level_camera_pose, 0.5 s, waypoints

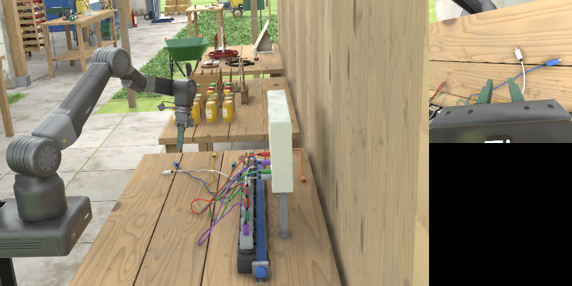R -180 669 2054, -16 94 -31, -3 31 95, 33. Base. Camera 794, -2 31 95, 100 7 0
R455667764484594469497531595033 B500500500

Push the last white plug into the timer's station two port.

R445676773453586481465501594033
